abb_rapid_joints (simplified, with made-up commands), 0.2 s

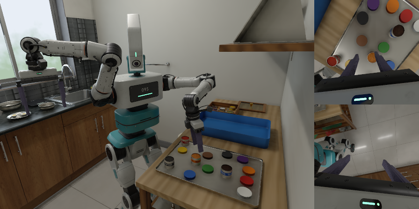R joints 136 -4 65 107 38 97 63, 139 -507 359, 0 0 -100, 0 -100 0, 128. L joints 98 19 -99 91 -89 91 -46, 483 89 91, 8 16 -98, 89 -45 0, 62. Torso joints 332. Base. Camera 1034 -586 614, -76 57 -32, 61 79 -3
T_ROB_R: MoveAbsJ [135.9,-4.3,65.0,106.6,37.8,97.0,63.4], v10, fine, tool0;
T_ROB_R: g_MoveTo 128.0;
T_ROB_L: MoveAbsJ [98.4,18.9,-99.3,90.9,-89.3,90.7,-45.6], v10, fine, tool0;
T_ROB_L: g_MoveTo 61.9;
Set_torso [331.8];
Set_base [0.0,0.0,0.0];

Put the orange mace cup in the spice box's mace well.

T_ROB_L: MoveAbsJ [97.7,14.4,-98.9,85.4,-89.5,90.1,-47.2], v150, fine, tool0;
Set_base [-0.1,0.0,0.0];
